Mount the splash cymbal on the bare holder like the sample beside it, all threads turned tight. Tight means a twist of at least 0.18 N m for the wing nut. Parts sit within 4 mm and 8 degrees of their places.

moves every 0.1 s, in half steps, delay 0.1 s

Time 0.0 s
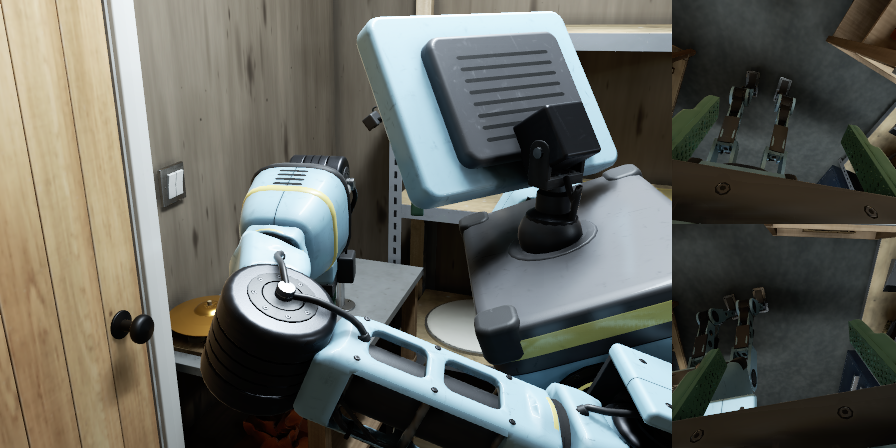C520 R534587517500600500513500599110e604549548 L492609445500600501513499599110e484567369

hold
B501499499
B503495498
B506490495
B509484493
B512479491
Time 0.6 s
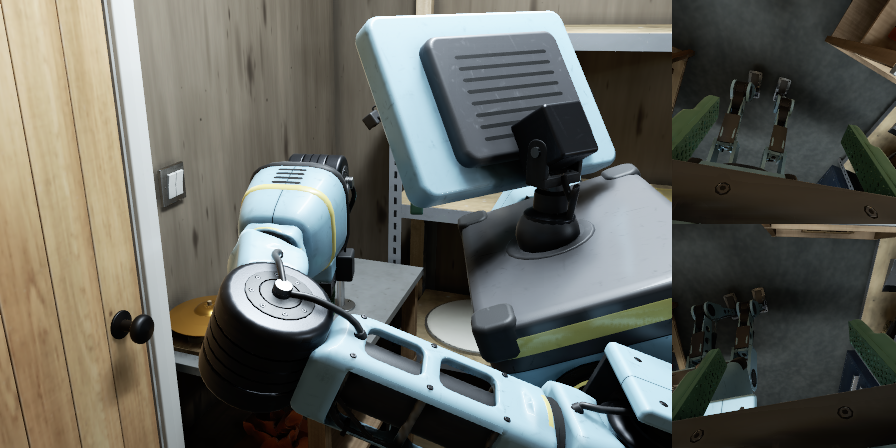C520 R534587519500600500514500599110e603549550 L492609447500600501514499599110e482567372

B515475489
B517471487
B519468485
B520466484
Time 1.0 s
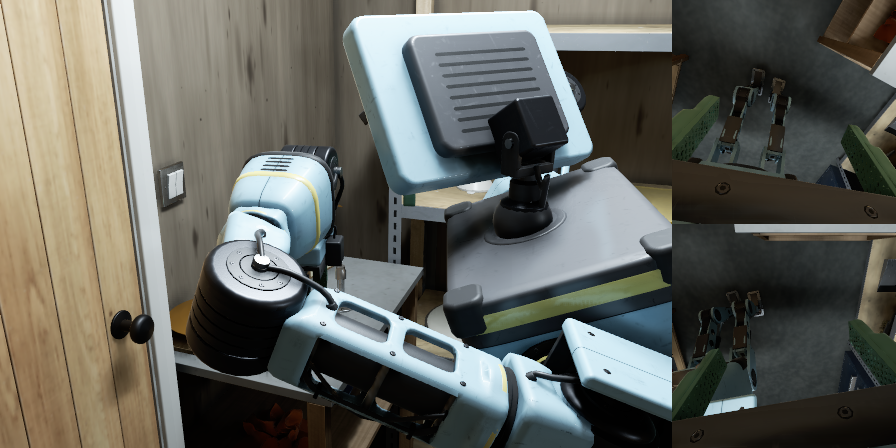C520 R533587532500600500517500599110e603549560 L488609461500600501517499599110e476567386

B521464484
B521463484
B521462483
B521463483
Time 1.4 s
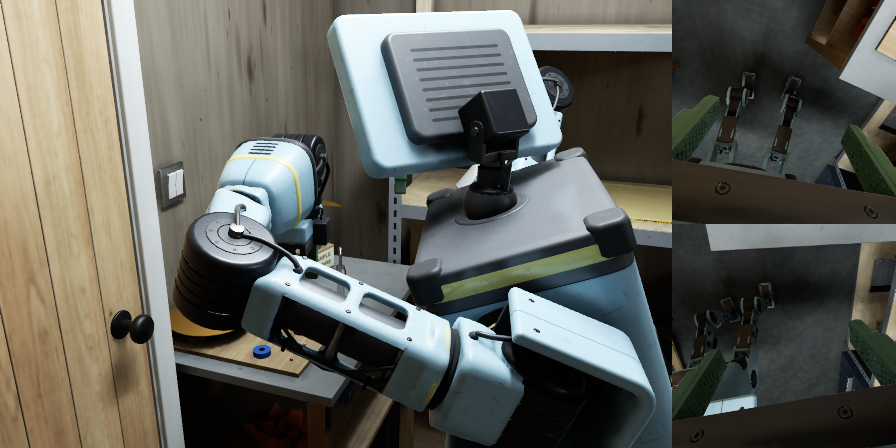C520 R531587551500600500521500598110e603549576 L483609482500600501522499598110e468567408

B521464483
B520466484
B518469486
B516473488
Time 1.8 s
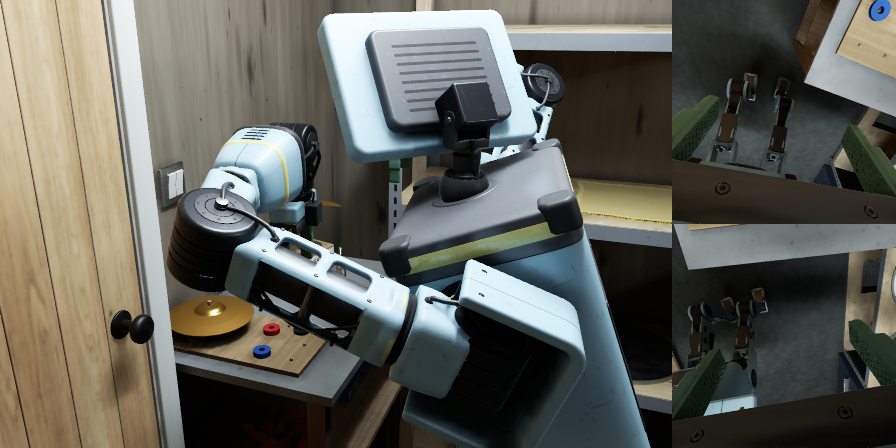C520 R532587570500600500526500596110e604549591 L480609504500600501527499596110e461567430

B514477489
B512481491
B509485493
B505490496
